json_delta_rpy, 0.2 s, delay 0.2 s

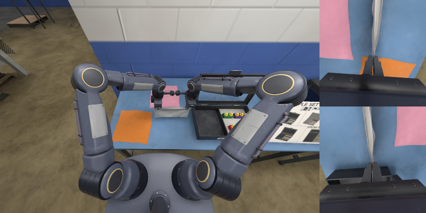R 475 -192 125, 0 0 -100, 100 0 0, 3. L 476 10 125, 0 1 -100, -100 0 0, 3. Base. Head 0 54. Camera 46 -1 742, 58 0 -81, 0 -100 0

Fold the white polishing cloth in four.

{"right": {"position": {"x": 11.5, "y": 0.3, "z": -3.6}, "rotation": {"roll": 0.1, "pitch": -0.3, "yaw": -0.4}, "grip": 0.00}, "left": {"position": {"x": 11.1, "y": 0.2, "z": -3.5}, "rotation": {"roll": 0.0, "pitch": -0.2, "yaw": -0.5}, "grip": 0.00}}
